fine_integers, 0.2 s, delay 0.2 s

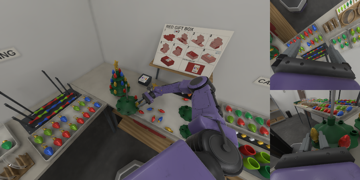R 483 -255 104, -2 96 -26, 100 2 0, 28. L 475 401 424, 0 0 -100, 21 98 0, 94. Base. Head -28 46. Camera 121 -38 708, 61 -33 -72, -47 -88 0
48295,-25478,10409,-13836,-14144,-10562,2792,47512,40070,42391,-3278,-31220,73,9400,0,0,0,-4870,8026

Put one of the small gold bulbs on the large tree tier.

48325,-25435,9146,-13840,-14148,-10565,2314,47507,40078,42390,-3277,-31220,73,9400,-3,0,0,-4866,8001
